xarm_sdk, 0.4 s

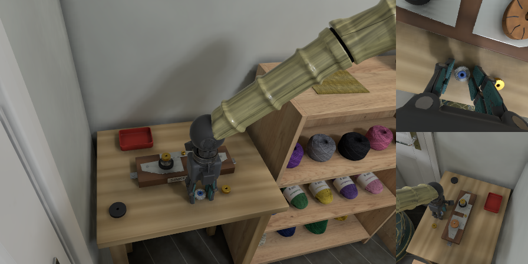R 643 -62 838, 0 -1 -100, -29 -96 1, 43. Base. Camera 242 250 1512, 61 -43 -66, -52 -85 7
arm.set_servo_cartesian([642.9, -61.8, 838.4, 179.7, -0.2, -17.0])
arm.set_gripper_position(329)
base.move(0.0, 0.0, 0.0)

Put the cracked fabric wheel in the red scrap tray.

arm.set_servo_cartesian([644.8, -63.6, 866.1, 179.9, -0.7, -16.9])
arm.set_gripper_position(458)
base.move(0.1, 0.0, 0.0)
